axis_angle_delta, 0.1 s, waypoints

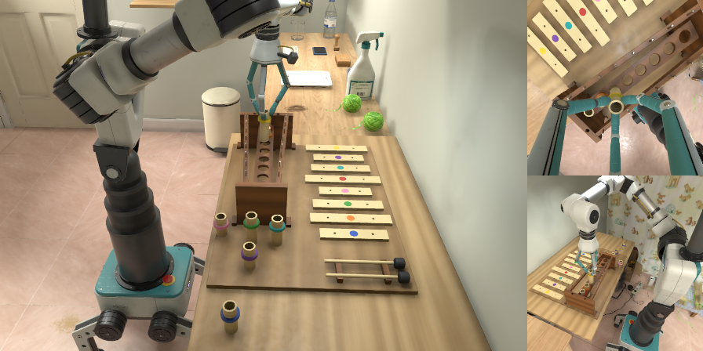R 409 46 192, -2 -1 -100, -93 -36 2, 20, tips 0 -15 199, 15 9 199, -14 8 199. Base. Camera 433 -977 699, -2 82 -57, 100 3 0

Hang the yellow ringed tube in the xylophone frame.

position: 0.3 0.1 -1.0; gripper: 0.6; thumb: 0.0 1.2 -0.4; index: -1.5 -0.9 -0.6; middle: 1.6 -1.0 -0.7
base: 0.0 0.1 0.0
